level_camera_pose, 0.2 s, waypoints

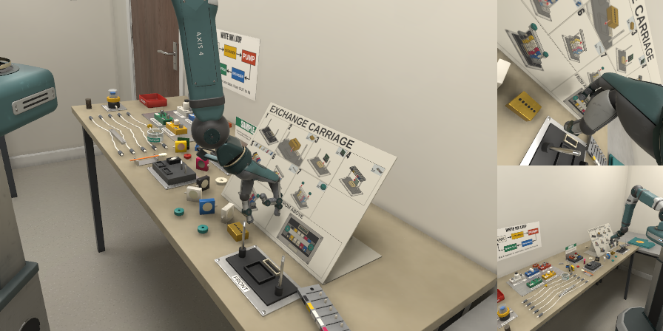R 66 456 729, 15 97 -21, 88 -3 47, 36, tips 15 12 124, 15 82 125, 6 44 74. Base. Camera 541, 3 42 91, 100 -7 0
R516614432515597479588497547036t500500500i500500500m500500500 B500500500

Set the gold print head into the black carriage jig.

R507619441510598483588499547036i500499500
